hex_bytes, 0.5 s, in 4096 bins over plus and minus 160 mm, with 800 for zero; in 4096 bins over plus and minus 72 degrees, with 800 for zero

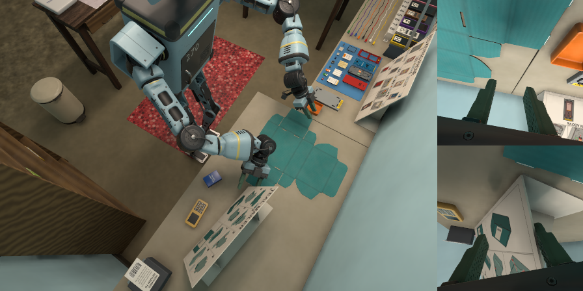R 99 1040 253, -33 62 -72, 94 30 -17, 62. L 420 1014 611, 55 75 -36, 55 0 83, 38. Base. Camera 1120, -2 92 40, 100 3 0

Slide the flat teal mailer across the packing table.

89E6238087B57D77C46F6800800800800800800A71800800800
